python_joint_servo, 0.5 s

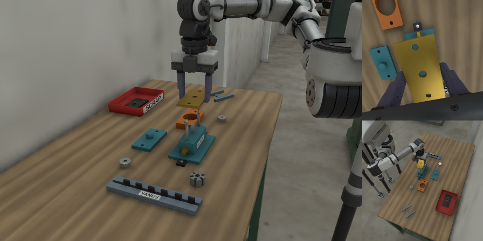R joints 75 110 -69 129 -61 92 -32, 571 -20 1038, 0 0 -100, -100 -2 0, 60. Torso joints 612. Base. Camera 321 667 1316, 35 -83 -43, -92 -38 -2
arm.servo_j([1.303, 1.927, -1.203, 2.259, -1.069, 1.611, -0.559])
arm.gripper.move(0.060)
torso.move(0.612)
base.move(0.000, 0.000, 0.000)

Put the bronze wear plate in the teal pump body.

arm.servo_j([1.267, 1.918, -1.245, 2.283, -1.096, 1.572, -0.494])
arm.gripper.move(0.050)
